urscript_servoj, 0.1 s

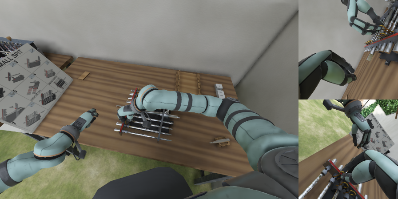R joints 50 38 -55 116 72 -71 29, 393 5 125, 4 6 -100, 38 92 7, 0, tips 12 33 104, 17 45 105, 3 44 105. L joints 27 62 -55 129 -7 -43 71, 438 138 136, 60 -16 -78, -57 61 -56, 3, tips 13 -32 105, 18 -47 105, 3 -47 105. Torso joints 291. Base. Camera 110 -19 613, 60 -17 -78, -25 -97 2
servoj([0.8646, 0.6596, -0.9682, 2.0292, 1.2621, -1.2478, 0.5134]) # right
rq_move(255) # right
set_thumb([0.012, 0.033, 0.104]) # right
set_index([0.017, 0.045, 0.105]) # right
set_middle([0.003, 0.044, 0.105]) # right
servoj([0.4716, 1.0867, -0.9542, 2.2601, -0.1219, -0.7498, 1.2440]) # left
rq_move(245) # left
set_thumb([0.013, -0.032, 0.105]) # left
set_index([0.018, -0.047, 0.105]) # left
set_middle([0.003, -0.047, 0.105]) # left
set_torso([0.291])
set_base([0.000, 0.000, 0.0000])

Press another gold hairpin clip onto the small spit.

set_thumb([0.012, 0.040, 0.102]) # right
set_index([0.017, 0.041, 0.103]) # right
set_middle([0.003, 0.041, 0.104]) # right
servoj([0.4710, 1.0821, -0.9556, 2.2610, -0.0922, -0.7514, 1.2545]) # left
set_thumb([0.013, -0.031, 0.104]) # left
set_index([0.017, -0.048, 0.105]) # left
set_middle([0.003, -0.047, 0.106]) # left
